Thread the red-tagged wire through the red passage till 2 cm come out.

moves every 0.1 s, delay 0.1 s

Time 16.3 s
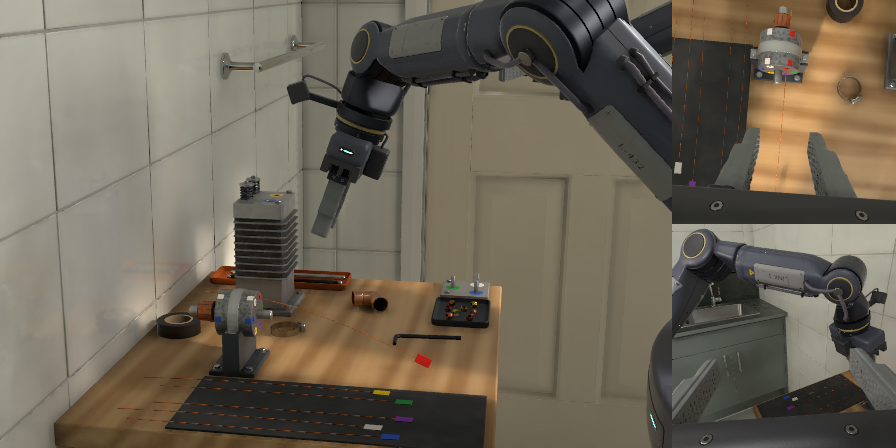C515 R568532577440507420420496559110e660492584 L497576555467594506518500598040e553509483

hold
hold
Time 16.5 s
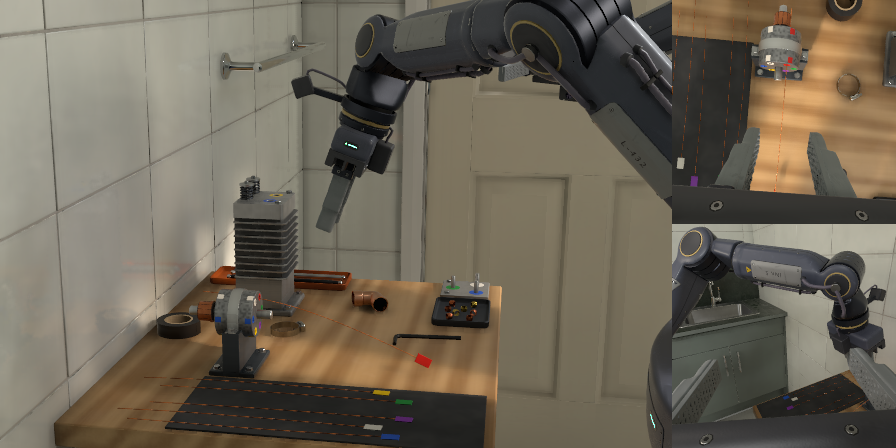C515 R568532577440507420420496559110e660492584 L497576555467594506518501598040e553509483

hold
hold
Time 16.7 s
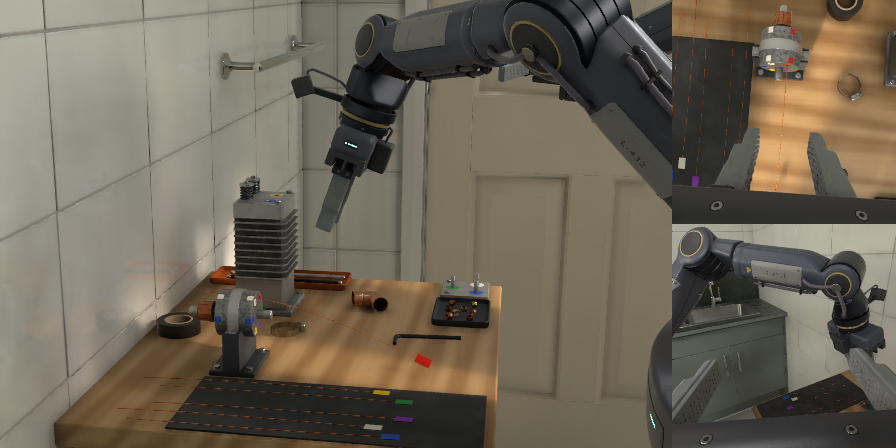C515 R568532577440507420420496559110e660492584 L497576555467594505518501598040e553509483

hold
hold
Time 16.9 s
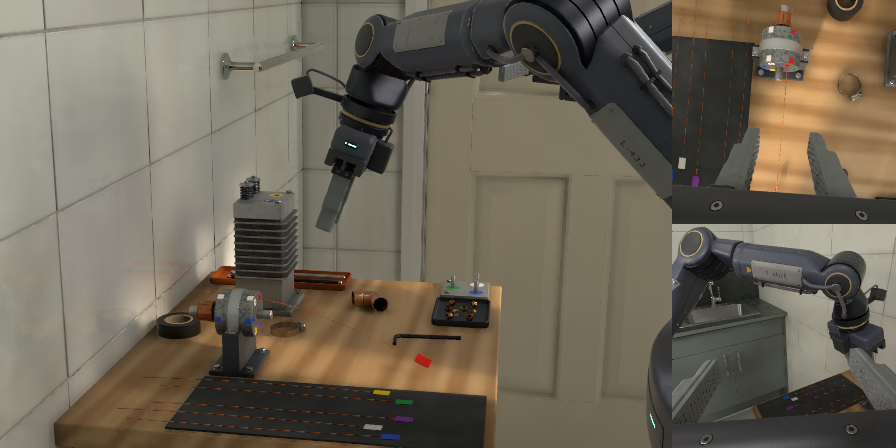C515 R568532577440507420420496559110e660492584 L497576555467594505518501598040e553509483

hold
hold
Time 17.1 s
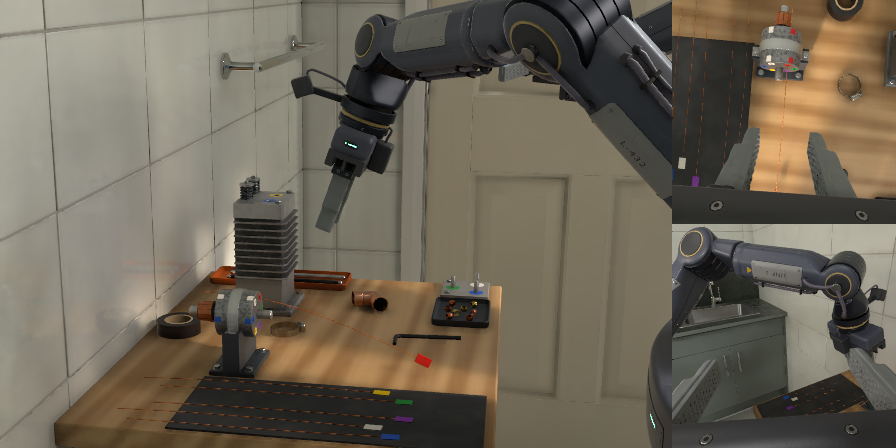C515 R568532577440507420420496559110e660492584 L497576555467594505518501598040e553509483

hold
hold
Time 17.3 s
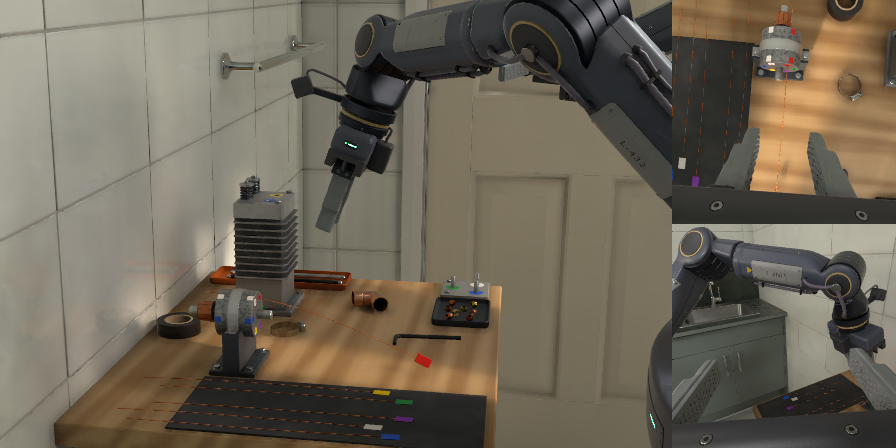C515 R568532577440507420420496559110e660492584 L497576555467594505518501598040e553509483

done
